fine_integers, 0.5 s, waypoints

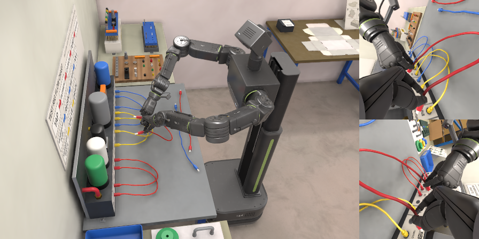R 601 -5 164, 55 -11 -83, 17 98 -2, 0, tips 12 31 104, 14 47 105, 6 38 53, -8 36 47, -19 35 43. L 600 95 164, 53 10 -84, -16 99 2, 0, tips 13 -31 105, 14 -46 106, 5 -38 53, -9 -36 47, -18 -35 43. Base. Camera 619 1172 1279, -13 -71 -69, -99 14 4
60060,-485,16382,2158,25372,-934,0,1241,3117,10387,1355,4720,10458,580,3797,5311,-847,3621,4712,-1865,3453,4293,59968,9527,16391,-1985,25687,795,0,1283,-3104,10475,1419,-4611,10632,550,-3803,5250,-862,-3581,4680,-1842,-3535,4295,0,0,0

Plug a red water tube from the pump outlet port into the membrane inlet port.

59867,-481,16499,2154,25387,-933,0,1335,3932,10102,1449,3954,10174,576,3795,5297,-855,3587,4753,-1797,3452,4351,59832,9523,16572,-1982,25673,789,50,1371,-4263,10102,1605,-3202,10098,551,-3806,5243,-888,-3515,4724,-1810,-3539,4310,4858,4202,-1
